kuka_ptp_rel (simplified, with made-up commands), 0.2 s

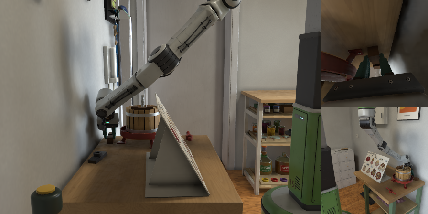R joints -32 47 97 43 -98 -48 87, 843 -123 41, 4 -50 -87, 100 7 0, 29. Torso joints 596. Base. Camera 573 1255 410, 2 -99 -17, -100 -1 -1

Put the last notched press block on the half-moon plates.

PTP_REL {A1 -1.87, A2 1.22, A3 0.94, A4 3.76, A5 1.56, A6 -0.65, A7 -3.11}
GRIP(0.2)
